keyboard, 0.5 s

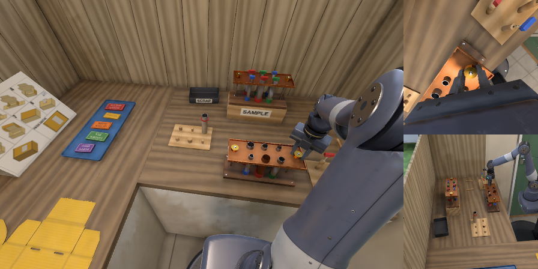R 369 549 392, 0 100 0, 74 0 -67, 29. Base. Camera 702, 0 74 67, 100 0 0

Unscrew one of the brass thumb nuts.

> z15
